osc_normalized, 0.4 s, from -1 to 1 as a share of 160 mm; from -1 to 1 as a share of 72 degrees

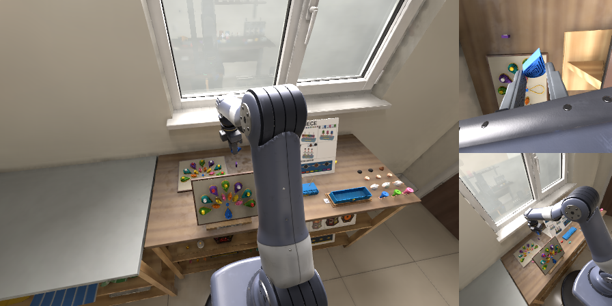R 582 23 237, 3 -11 -99, -97 -23 -1, 31. Base. Camera 21 139 785, 69 -12 -71, -17 -98 0

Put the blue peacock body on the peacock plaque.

[0.008, 0.361, 0.003, 0.005, 0.211, 0.519, 0.55, 0.000, 0.000, 0.000]
